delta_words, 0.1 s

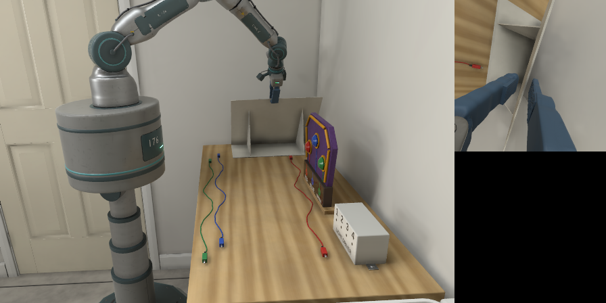R 201 290 1591, 0 87 49, -4 -49 87, 23. Base. Camera 562, -1 32 95, 100 3 0

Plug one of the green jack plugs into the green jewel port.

R left 20 up 25 near 3 tipnear 3 ccw 3 tipright 5 open 5 B500500500
